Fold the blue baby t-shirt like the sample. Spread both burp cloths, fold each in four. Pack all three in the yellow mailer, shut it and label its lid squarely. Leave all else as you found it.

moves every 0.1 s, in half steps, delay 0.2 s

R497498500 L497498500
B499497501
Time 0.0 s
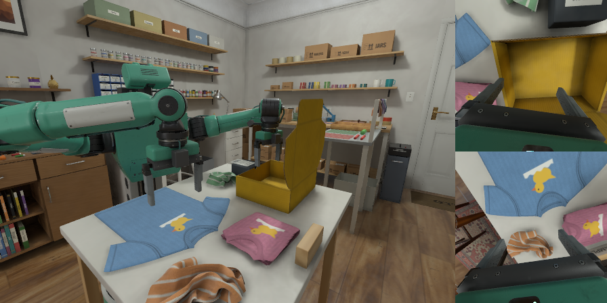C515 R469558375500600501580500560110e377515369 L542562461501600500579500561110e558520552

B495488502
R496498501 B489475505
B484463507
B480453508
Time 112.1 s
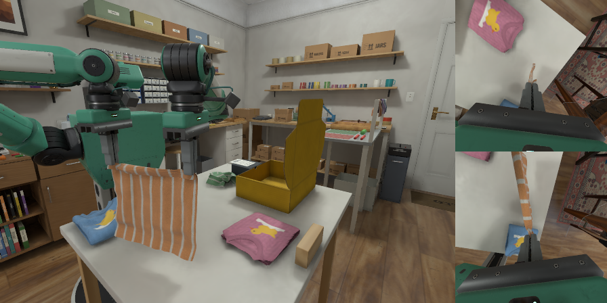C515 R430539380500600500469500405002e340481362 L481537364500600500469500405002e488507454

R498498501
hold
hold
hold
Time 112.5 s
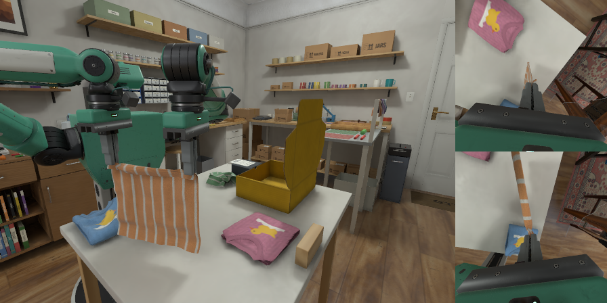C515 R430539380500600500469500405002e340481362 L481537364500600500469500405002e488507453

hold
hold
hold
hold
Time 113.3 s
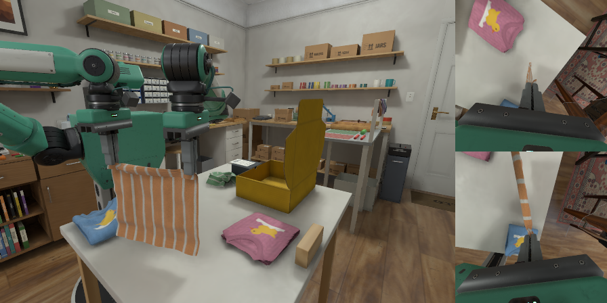C515 R430539380499600500469500405002e340481362 L481537364500600500469500405002e488507454

hold
hold
hold
hold
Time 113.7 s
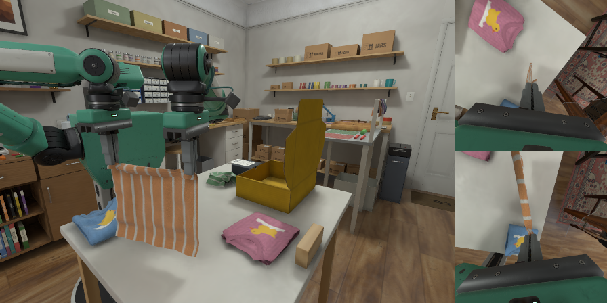C515 R430539380499600500469500405002e340481362 L481537364500600500469500405002e488507454

hold
R500506506 L501506504
R501516507 L501516507
R502524509 L502524509
R504526510 L504528510
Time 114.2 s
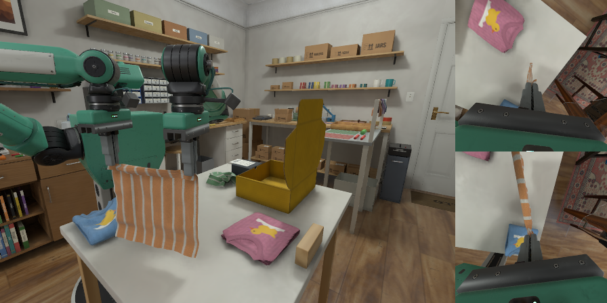C515 R430539381500600500469500405002e340481361 L481537364500600500469500405002e488507454

R503528513497500500500 L503528516498500501500
R504528517496500501500 L504526520496500501500
R507528526496500501500e522494504 L507528526494500502500
R509528532496500501500 L509530532494500502500
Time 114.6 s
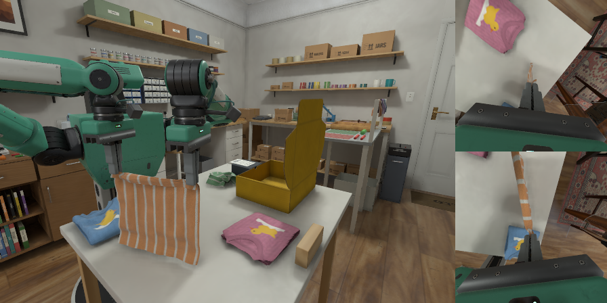C515 R431546382499600499469499405002e341483360 L482544366499600499469499405002e493511456

R512530535494500500500 L510530536494500502500e543514537
R512530538494500502500 L512530538496500501500
R510532539494502502500 L511530540496500501500
R513532539496502501500 L511530540494500502500
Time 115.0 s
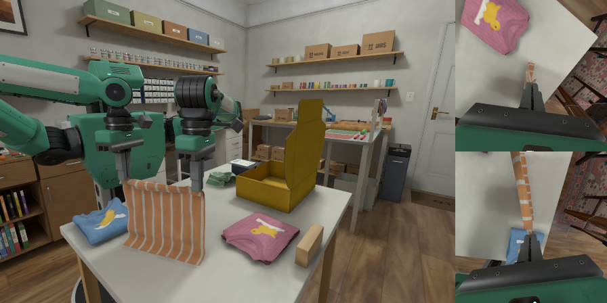C515 R433553389499600495469495405002e346481362 L484551372498600495469494405002e502514463

R513532539496500501500 L511530540494500502500
R512532538494500502500 L511532540495500504500
R510532536493500501500 L510532536494502502500
R510532536493500501500 L512532535494500502500
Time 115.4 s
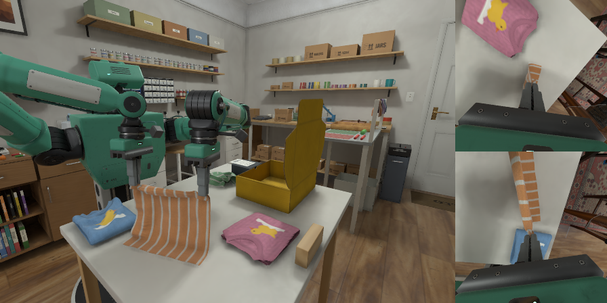C515 R436560397497600492469491405002e355480364 L486558380497600491470490405002e511518472

R509532535493500501500e550492521 L509532535494500502500
R510534533493500504500 L509534535493500504500
R509534535493500504500 L509534535491500502500
R509536535493500501500 L510536536491500502500e525522544
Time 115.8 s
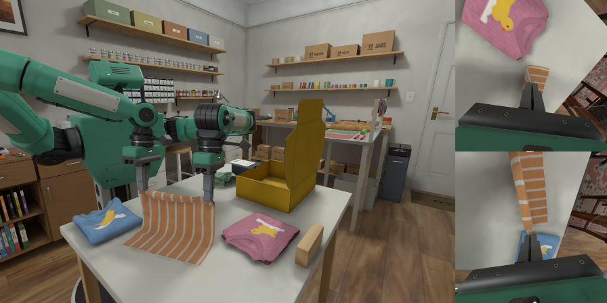C515 R438567404496599486469485406002e364478367 L488565387495599486469486406002e518523481

R510534533493500501500 L509534535494500502500
R510534533493500501500 L509532535494500502500
R510534533491500502500 L508534533493500504500
R508534533491500502500 L509532532491500502500
